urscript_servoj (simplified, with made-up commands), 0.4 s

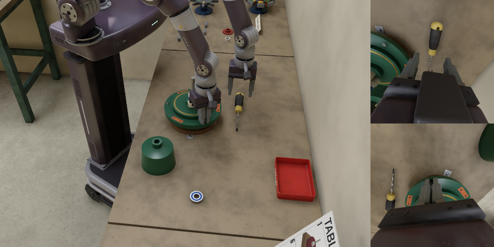R joints -13 47 31 73 0 29 -136, 491 -93 75, -1 0 -100, -52 -86 1, 8. L joints -12 61 3 83 0 33 128, 526 93 93, 0 0 -100, 90 44 0, 64. Torso joints 789. Base. Camera 1015 -925 944, -44 60 -67, 81 58 -1
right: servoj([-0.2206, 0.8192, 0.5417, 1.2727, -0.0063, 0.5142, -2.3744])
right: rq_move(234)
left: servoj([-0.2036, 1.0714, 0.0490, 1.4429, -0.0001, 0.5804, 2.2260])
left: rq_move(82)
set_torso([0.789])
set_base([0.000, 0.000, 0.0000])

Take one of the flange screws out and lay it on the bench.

right: servoj([-0.2152, 0.7924, 0.5273, 1.2794, -0.0062, 0.5483, -2.3799])
right: rq_move(255)
left: servoj([-0.1001, 1.0120, 0.0561, 1.4847, 0.0000, 0.5925, 2.2216])
